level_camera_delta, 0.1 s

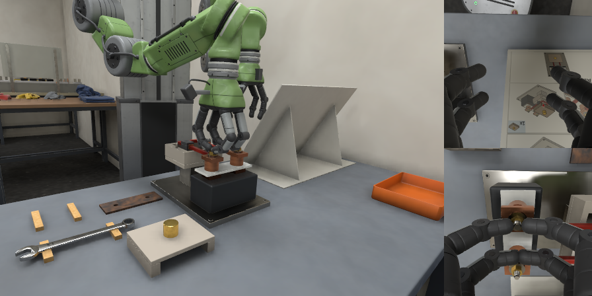R 2 148 542, 0 100 -1, -66 1 75, 7, tips 19 -12 130, 18 12 131, -18 7 128, -18 -6 128. L 76 101 815, 0 100 0, 78 0 63, 71, tips 18 44 147, 18 -43 146, -18 -44 147, -18 44 146. Base. Camera 271, 1 25 97, 100 -5 0

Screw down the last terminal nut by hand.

R504502492500560500493t500507496i500487493m500493497r500506497 L500500500500500500501t500500500i500500500m500500500r500500500 B500500500
